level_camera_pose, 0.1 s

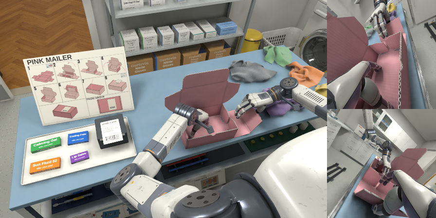R 370 780 676, -47 88 -12, -85 -48 -20, 63, tips 15 7 124, 23 85 126, 6 86 126, -10 40 66, -22 39 59. L 166 818 630, 1 100 4, -64 4 -76, 96, tips 15 14 122, 24 -106 124, 6 -106 125, -10 -40 66, -21 -39 59. Base. Camera 833, 1 74 68, 100 -1 0
R593695419453588488415452480063t500500500i500500500m500500500r500500500l500500500 L542705407501600504436504424096t500500500i500500500m500500500r500500500l500500500 B500500500

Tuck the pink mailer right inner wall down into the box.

R590692419460591490412458479061t500502500 L540710406500600500436500424090t500494501m500514503
